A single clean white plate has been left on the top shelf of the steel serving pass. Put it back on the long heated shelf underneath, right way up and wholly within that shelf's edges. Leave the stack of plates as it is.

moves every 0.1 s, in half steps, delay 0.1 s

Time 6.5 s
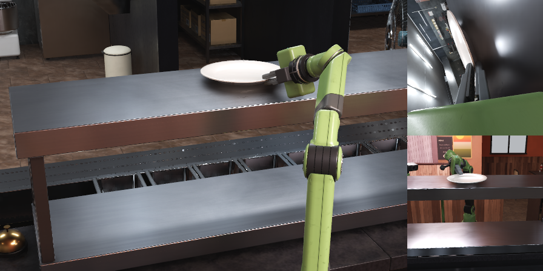C523 R534626632445541573525591468005

R504502488498502499500
R509502473496506498500
R513504457496508500500
R520504438496510500500
R524504422496514498500
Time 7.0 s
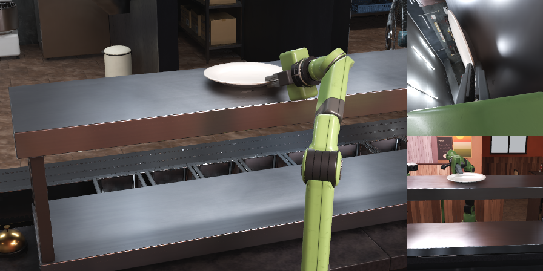C523 R536625626448540575523592468005

R527502413496516498500
R527502408496516500500
R526504414496514500500
R523504429494514499500
R517504448495510497500
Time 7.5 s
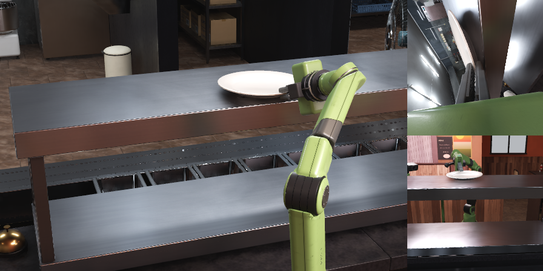C523 R542625604458539582518592465005

R511504465495506497500
R505504482496504500518
R502504492
hold
hold
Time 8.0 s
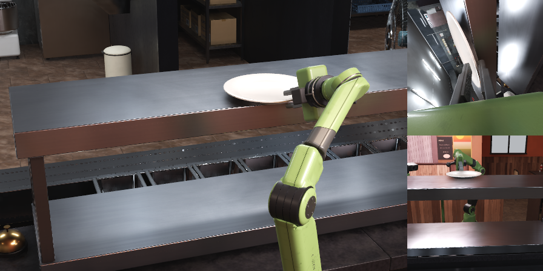C523 R544626598462541583517591463023

hold
hold
hold
hold
R497502505502500501500
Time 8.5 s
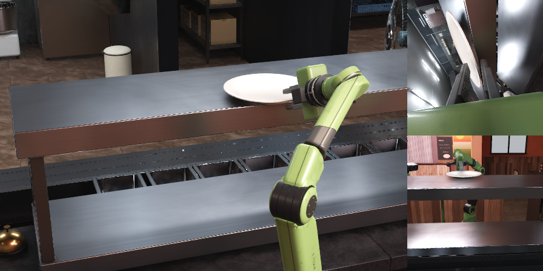C523 R544626598462541583517591462024

R495504511504500502500
R493508519505500503500
R491508522507500504500
R492508521505500503500
R493504514505500503500
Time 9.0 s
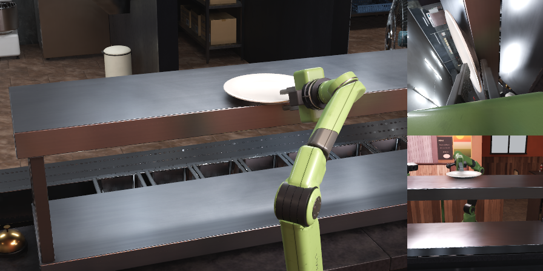C523 R542627602461537584515593466024

R495502509
hold
R500500500
R502500501500500500476
hold
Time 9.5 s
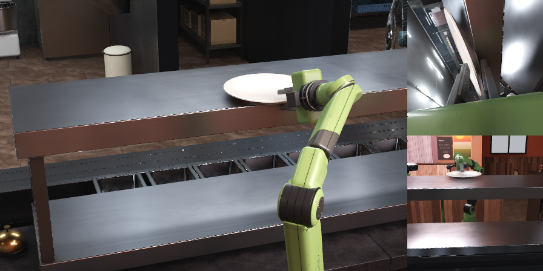C523 R542628603460536585515593468024

R500500500
hold
hold
R500502500498500499500
R501502498
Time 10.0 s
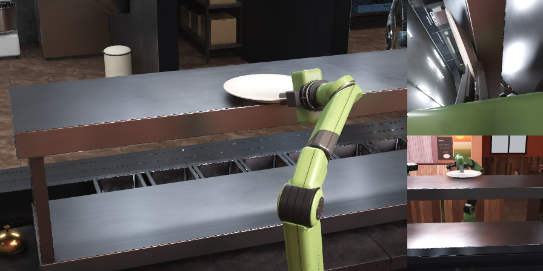C523 R542627604460534585515594469005

R501500498
R501494498
R500486500
R500478500
R500476500
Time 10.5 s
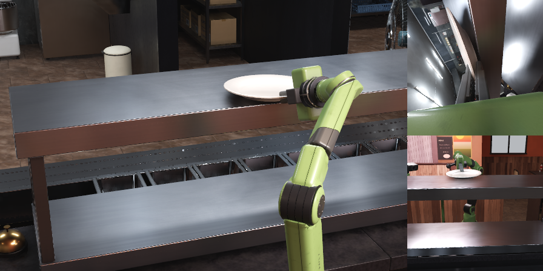C523 R542626603461537584515593466005

R500480500
R500488500
hold
R498496499504500502500
hold
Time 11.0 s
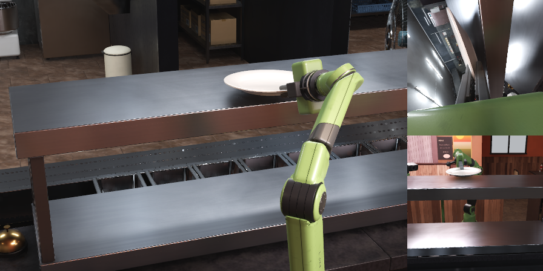C523 R542623603461537584515593467005

hold
hold
R494496495502498501500
R483496485504494502500
R468494470504488502500
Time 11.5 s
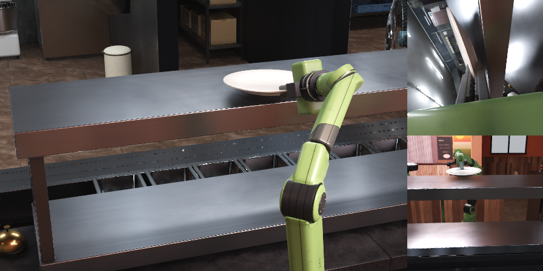C523 R541623603460536584515593467005

R453494456502484501500
R434490440502476501500
R421490426502468501500
R416490417504462502500
R416492414502460501500
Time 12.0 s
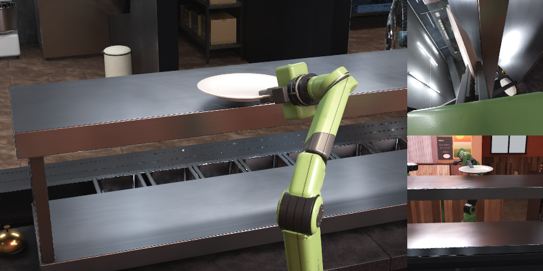C523 R526621589444536575521593472005

R418492414502460501500
R425496415502460501500
R433502416503460504500
R439508417501458503500
R444516416501458503500
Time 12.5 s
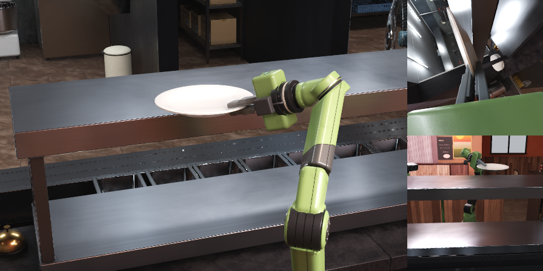C523 R507621567421534551529594482005

R450526416501458503500
R457544417501460503500
R464562426502462501500
R472586450502470501500
R480604478499482502500
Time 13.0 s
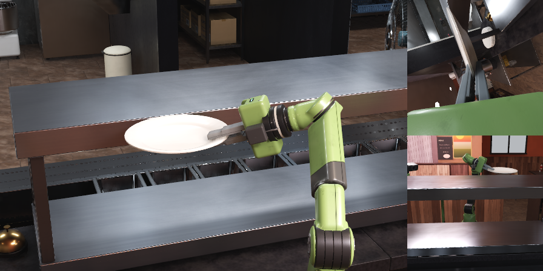C523 R496632547408534521533594494005

R486610513499496502500
R491608540500506500500
R492600563500512500500
R495594576500516500500
R499586587499520502500
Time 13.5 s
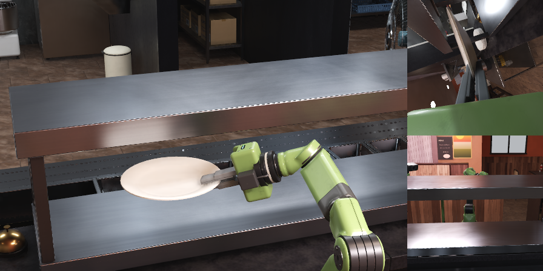C523 R493658554408534521533594493005

R499580594500522500500
R498574602500522500500
R497568606498522499500
R501564608498524499500
R503562609498524499500
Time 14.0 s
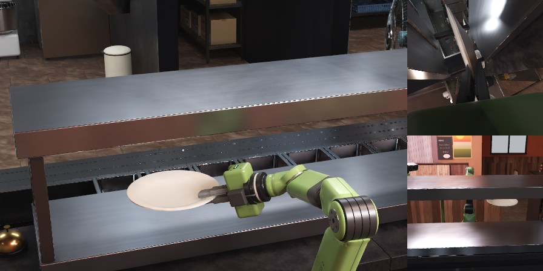C523 R492679581415535539532594486005

R503560609499526497500
R501562608499526497500
R499562603499526497500
R498562591498524499500
R495556576498520499500
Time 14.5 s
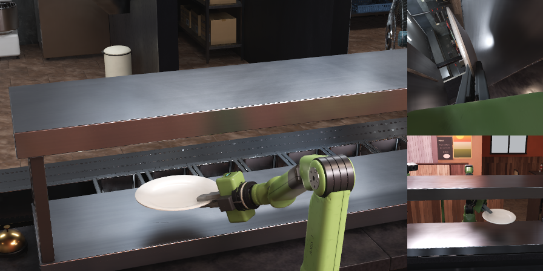C523 R492694604425538554531593478005

R492550556500514500500
R490536537500508500500
R490528524500506500500
R493516514
R495510509
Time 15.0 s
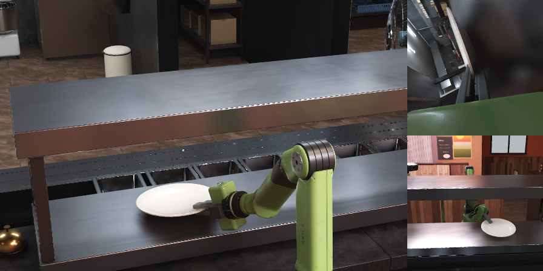C523 R490705615431540560530592474005

hold
R499498502
hold
hold
hold
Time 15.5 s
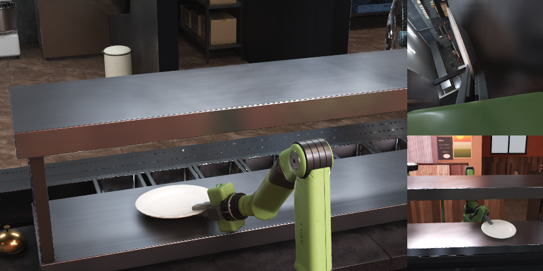C523 R489706615431540560530592474005

hold
hold
R500496500
hold
hold
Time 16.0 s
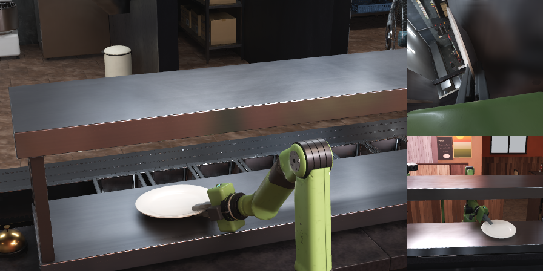C523 R489706615431540560530592474005

R499498502500500500514
hold
hold
hold
hold
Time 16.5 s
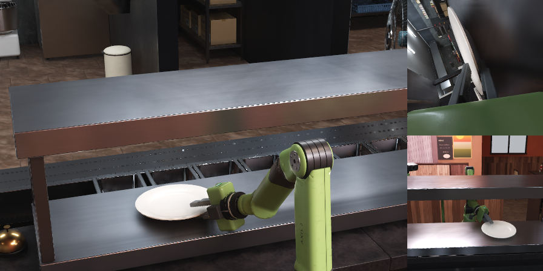C523 R489706616431540560530592474020

hold
R501502498498500499500
R502502496496500495500
R503502495491500491500
R506504492486498484500
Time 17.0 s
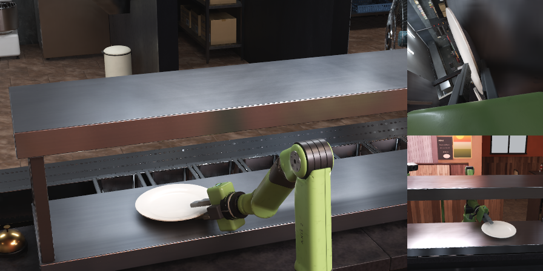C523 R490706615432544559533590471020

R509504491481498479500
R513506488480500477500
R517504488483502480500
R524502483490502488500
R531502475494500495500
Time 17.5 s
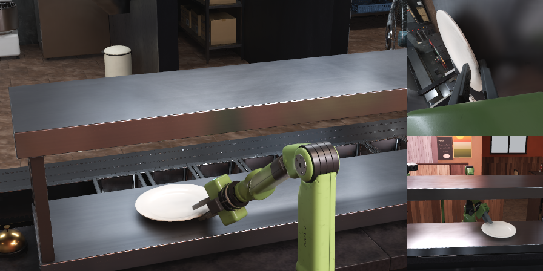C523 R493707613440561552546579460020

R541502463
R553492453498500499500
R562476444
R565460443500500500520
R559450449
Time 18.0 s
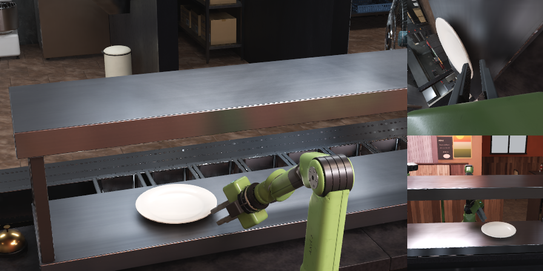C523 R505704602441562551547578459020

R545450460
R529462474
R516478486
R507490495
hold
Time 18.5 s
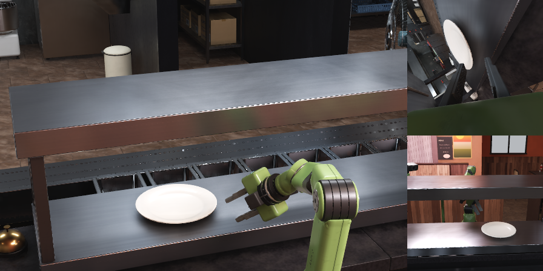C523 R514695594441563551547578459040

hold
R500500500
hold
hold
hold
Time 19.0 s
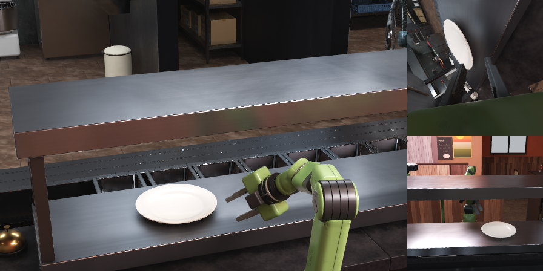C523 R514694594441563551547578459040

hold
hold
hold
hold
hold
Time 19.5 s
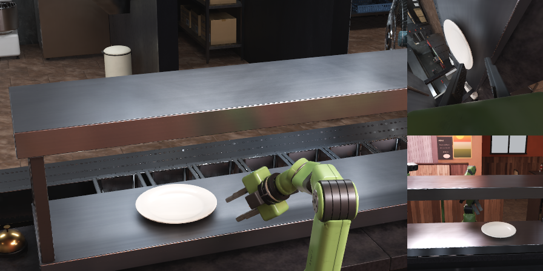C523 R514694594441563551547578459040

hold
hold
hold
hold
hold
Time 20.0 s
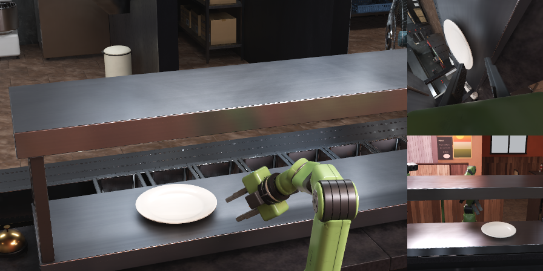C523 R514694594441563551547578459040

done
